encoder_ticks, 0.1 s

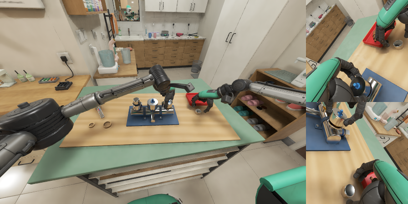R joints 118 86 -126 104 102 -41 -24, 480 -369 924, 2 0 -100, 83 56 1, 50, tips 15 15 125, 24 80 126, 7 79 125, -10 40 66, -21 39 60. L joints 82 4 -79 83 50 -69 44, 501 -179 976, 0 -3 -100, -81 59 -2, 37, tips 15 -20 124, 24 -72 126, 6 -71 125, -10 -42 56, -22 -42 51. Torso joints 272. Base. Head -11 36. Camera 128 -17 1333, 73 -16 -67, -19 -98 2
3393,3024,617,3234,3213,1581,1775,50,15,15,125,24,80,126,7,79,125,-10,40,66,-21,39,60,2981,2089,1152,2994,2622,1260,2552,37,15,-20,124,24,-72,126,6,-71,125,-10,-42,56,-22,-42,51,272,0,0,2048,1920,2462

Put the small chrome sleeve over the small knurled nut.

3393,3024,617,3234,3213,1581,1776,50,15,15,124,24,80,126,7,79,125,-10,40,66,-21,39,60,2975,2089,1148,2992,2617,1265,2553,22,16,-37,121,22,-63,124,6,-63,123,-11,-42,56,-22,-42,51,272,0,0,2048,1920,2462
